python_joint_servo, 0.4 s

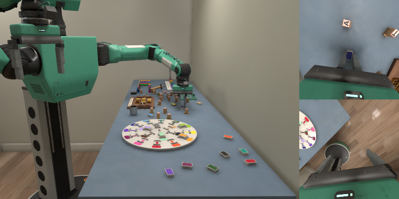R joints 146 66 -123 116 -63 99 -135, 451 -362 310, 0 0 -100, 0 -100 0, 110. L joints 92 73 -105 108 86 -77 -31, 517 436 20, 1 -1 -100, -91 -41 0, 19. Torso joints 573. Base. Camera 1021 -722 387, -51 82 -25, 85 53 -1
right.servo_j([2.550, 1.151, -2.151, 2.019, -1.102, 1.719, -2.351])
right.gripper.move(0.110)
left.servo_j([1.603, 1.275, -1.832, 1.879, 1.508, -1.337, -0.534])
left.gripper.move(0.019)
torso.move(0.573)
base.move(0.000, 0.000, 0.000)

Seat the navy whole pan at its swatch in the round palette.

left.servo_j([1.623, 1.283, -1.813, 1.889, 1.523, -1.373, -0.534])
left.gripper.move(0.013)
